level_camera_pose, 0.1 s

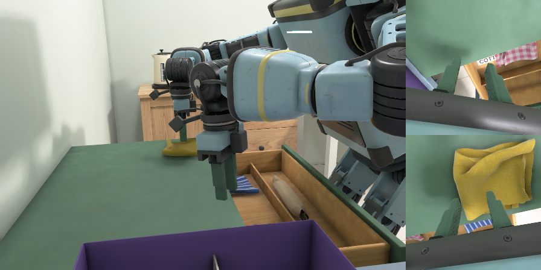R -73 311 1063, 0 100 -1, -7 1 100, 40. L 35 289 615, 7 100 -4, 47 0 88, 38. Base. Camera 1153, -1 28 96, 100 4 0
R482578516500600499493501600040 L509572404507600496547500588038 B500500500

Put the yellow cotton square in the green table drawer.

R482583511500600506491494599040
